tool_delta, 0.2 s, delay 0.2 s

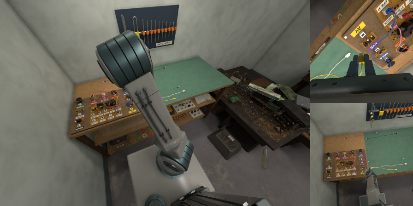R -155 604 505, -21 92 34, -93 -29 23, 13. Base. Camera 746, 0 78 62, 100 0 0

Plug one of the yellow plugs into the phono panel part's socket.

R513514518502485469487
